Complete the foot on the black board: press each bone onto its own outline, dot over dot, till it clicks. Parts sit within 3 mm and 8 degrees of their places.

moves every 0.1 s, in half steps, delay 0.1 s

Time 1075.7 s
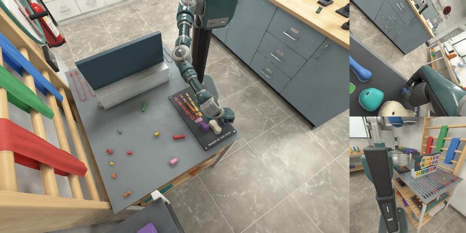C561 R567710359511598482590498544002t514533625i516557626m506544571r490540563l479539557e509654427

R507420484504530504500t501507498i501493498m500500497r500501498l500501498
R509404475507548507500
R510388470508560509500m500500499e494432491
R511382475508564509500l501500500
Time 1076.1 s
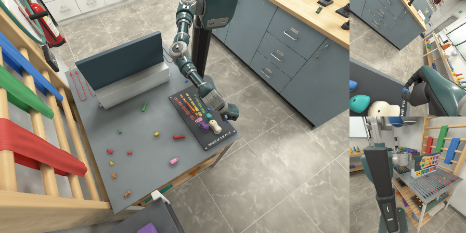C561 R568694355504599484597500524002t514533625i516557626m506544567r490541560l478540554e506646426

R509382480507566507500
R506384489508566506500
R504386496508568506500
R507390507510568507500e511422506
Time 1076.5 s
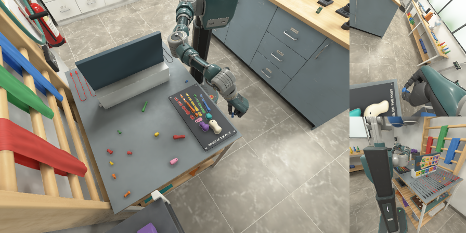C561 R569669350492599491597506476002t514533625i516557626m506544567r490541560l479540554e505631425

R506392517508566509500e514420509
R501396527508566509500e514426511
R498404538508566509500e517426514
R495420552508566514500e515432518
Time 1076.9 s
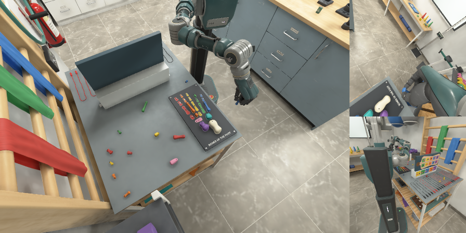C561 R569646353484599503573514433002t514533625i516557626m506544567r490541560l479540554e506614427

R491436565507564516500
R487472578507564516500
R478512586507564516500
R475550586506564514500
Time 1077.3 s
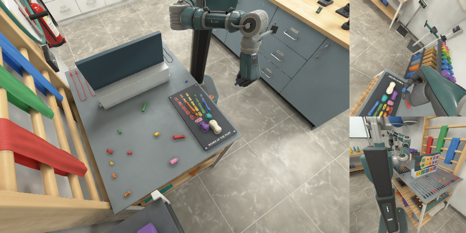C561 R566633366479596517532523408002t514533625i516557626m506544567r490541560l479540554e506601431

R473574583504564513500i501492498e473504504
R473592575503566511500t501508498e476512501
R471600568500566508500i501491497r500501499
R471610559499564507500m500500499
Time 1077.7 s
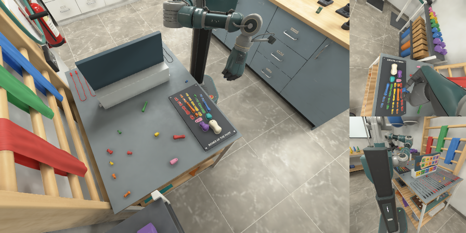C561 R559649385482594529477525406002t514533625i516557626m506544567r490541560l479540554e498603432

R469612551496564507500l500500499e493524493
R467612541493564510500e501520493
R467610532490564510500e507532487
R466614525490562513500t501507498i501493498
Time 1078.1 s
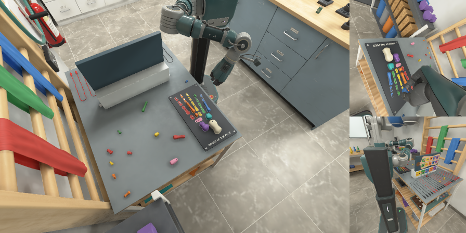C561 R553670394490595531440519422002t514533625i516557626m506544567r490542559l479540554e497607431

R466612520489560514500l500500501
R469604511490556515500m500500501r500500501
R473590507490550515500
R477570506491538514500e523540489
